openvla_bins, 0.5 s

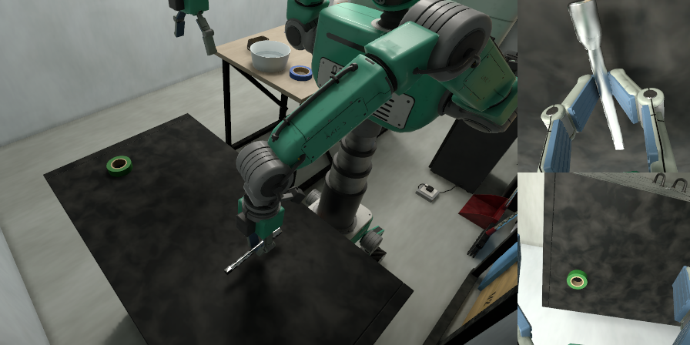R -157 -313 777, -4 71 70, 68 53 -50, 116. L -2 152 657, -5 72 70, 68 54 -50, 12. Base. Camera 1510, 4 -71 -70

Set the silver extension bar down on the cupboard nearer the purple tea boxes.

129 128 128 128 128 128 255 200 137 138 129 130 128 19 128 128 128
